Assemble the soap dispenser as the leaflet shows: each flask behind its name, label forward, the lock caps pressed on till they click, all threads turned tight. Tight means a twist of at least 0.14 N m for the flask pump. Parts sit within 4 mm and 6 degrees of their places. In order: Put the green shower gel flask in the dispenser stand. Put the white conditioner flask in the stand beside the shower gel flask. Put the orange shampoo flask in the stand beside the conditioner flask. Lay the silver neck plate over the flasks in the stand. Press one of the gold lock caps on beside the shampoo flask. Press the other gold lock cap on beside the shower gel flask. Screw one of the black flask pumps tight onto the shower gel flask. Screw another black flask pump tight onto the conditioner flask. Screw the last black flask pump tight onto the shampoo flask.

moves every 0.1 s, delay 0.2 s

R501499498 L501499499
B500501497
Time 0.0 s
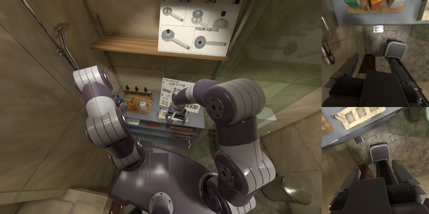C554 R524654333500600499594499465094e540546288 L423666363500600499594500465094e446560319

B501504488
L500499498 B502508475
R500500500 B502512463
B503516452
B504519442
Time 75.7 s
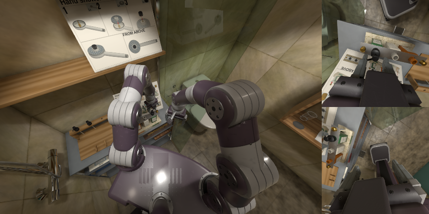C554 R524655332500600499594499465094e540547287 L483687375500600500424500435045e477570340

L501499499500444500500
L501499499500444500500
L501499499500444500500
L500499498500445499500
L500499498500444499500
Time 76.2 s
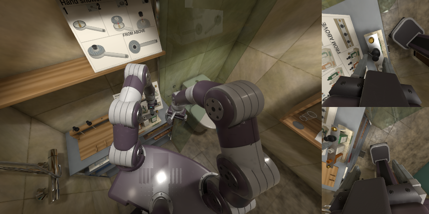C554 R524655332500600499594499465094e540547287 L483687375500600500527500404045e477570340

L500499499500444500500
L501499499500444500500
L501499499500444499500
L501499498500444499500
L500499498500444499500
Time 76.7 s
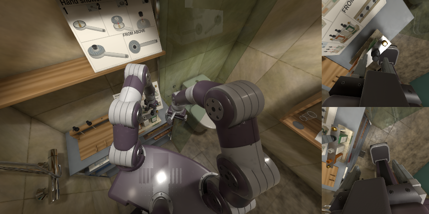C554 R524655332500600499594499465094e540547287 L483687375500600500596500473045e477570340

L500499498500445500500
L501498499500445500500
L501499499500444499500
L501499499500444499500
L500499499500444500500
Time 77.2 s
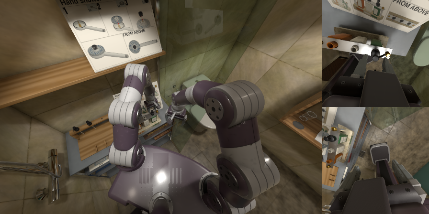C554 R524655332500600499594499465094e540547287 L482687375500600500580500561045e477570340

L501499499500444500500
L501499498500445500500
L501502498500451500500
L500506499500460500500
L500517499501472500500
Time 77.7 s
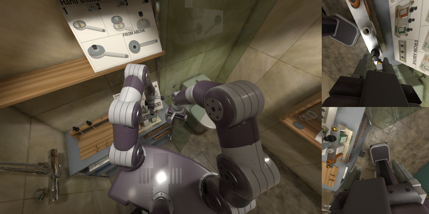C554 R524655332500600499594499465094e540547287 L483687375500600500480500598045e477571341

L500525499501482500500
L501525498500491500500
L501518498
L501509498500500500500
L500502499500501500460
